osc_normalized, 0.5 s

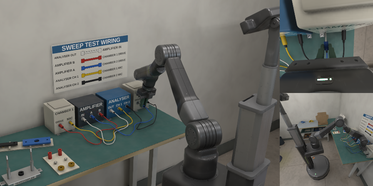R 699 -332 56, 27 -4 -96, -16 -99 0, 14. Base. Camera -657 1202 989, 62 -68 -39, -73 -68 4

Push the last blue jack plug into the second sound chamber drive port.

[0.141, -0.021, 0.004, 0.000, 0.000, 0.000, 1.00, 0.000, 0.000, 0.000]
